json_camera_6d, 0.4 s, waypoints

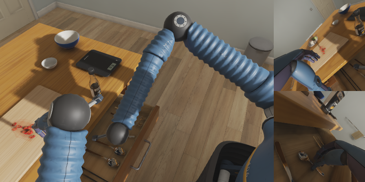R -82 209 1003, 1 60 80, 4 -80 60, 16, tips 14 25 145, 23 55 142, 6 56 143, -10 51 137. L -224 147 641, 1 67 74, 89 33 -31, 116, tips 15 27 139, 23 -111 142, 6 -111 142, -10 -112 137. Camera 917, -1 -67 -74
{"right": {"position": [-0.082, 0.209, 1.003], "rotation": [-0.999, -0.028, 0.035, 0.043, -0.799, 0.600], "gripper": 0.016, "thumb": [0.014, 0.025, 0.145], "index": [0.023, 0.055, 0.142], "middle": [0.006, 0.056, 0.143], "ring": [-0.010, 0.051, 0.137]}, "left": {"position": [-0.224, 0.147, 0.641], "rotation": [0.457, -0.666, 0.590, 0.890, 0.334, -0.312], "gripper": 0.116, "thumb": [0.015, 0.027, 0.139], "index": [0.023, -0.111, 0.142], "middle": [0.006, -0.111, 0.142], "ring": [-0.010, -0.112, 0.137]}}

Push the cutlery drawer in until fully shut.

{"right": {"position": [-0.077, 0.154, 0.934], "rotation": [-0.999, 0.012, -0.035, -0.031, -0.804, 0.594], "gripper": 0.022, "thumb": [0.014, 0.023, 0.145], "index": [0.023, 0.059, 0.142], "middle": [0.006, 0.060, 0.142], "ring": [-0.010, 0.061, 0.138]}, "left": {"position": [-0.224, 0.147, 0.640], "rotation": [0.457, -0.665, 0.591, 0.890, 0.335, -0.311], "gripper": 0.116, "thumb": [0.015, 0.027, 0.139], "index": [0.023, -0.111, 0.142], "middle": [0.006, -0.111, 0.142], "ring": [-0.010, -0.112, 0.137]}}
